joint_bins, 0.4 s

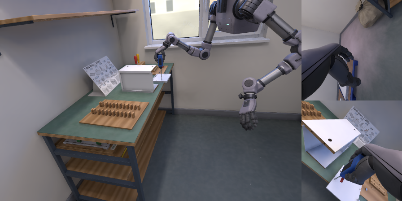R joints 11 1 114 -5 -88 9, 511 -295 1014, 1 0 -100, 98 -18 1, 36, tips 15 21 124, 23 72 125, 5 72 125, -13 71 121, -32 67 110. L joints -52 24 105 -39 -55 60, 109 501 816, -31 47 -83, -88 -48 6, 65, tips 15 -6 124, 24 -87 125, 5 -87 125, -14 -86 122, -36 -87 109. Torso joints 559. Base. Camera 640 1208 1417, 0 -88 -47, -99 6 -11

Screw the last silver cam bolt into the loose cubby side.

127 127 128 126 128 128 56 128 128 128 128 128 128 128 128 128 128 129 128 128 128 128 128 128 128 128 128 128 173 128 128 128 128 128 128 128 128 128 128 128 128 128 128 128 128 128 128 128
